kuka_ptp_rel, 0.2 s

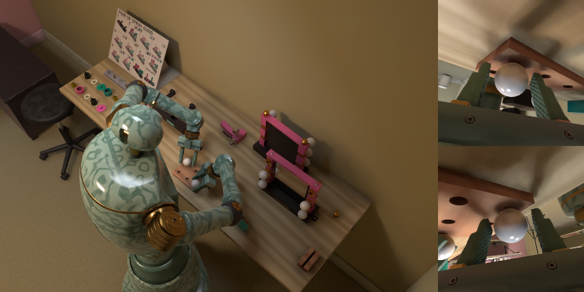R joints 57 -5 -92 64 124 -89 -68, 262 128 34, -62 26 -74, -38 -92 0, 53. L joints 41 62 -73 100 128 -84 -85, 270 254 35, -45 -49 -74, 74 -67 0, 53. Torso joints 367. Base. Camera 26 -815 1641, 21 55 -81, 92 -40 -3

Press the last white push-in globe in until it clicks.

R: PTP_REL {A1 0.01, A2 -0.04, A3 0.01, A4 -0.10, A5 0.09, A6 -0.06, A7 -0.03}
L: PTP_REL {A1 0.01, A2 0.06, A3 0.01, A4 0.18, A5 -0.25, A6 0.13, A7 0.08}
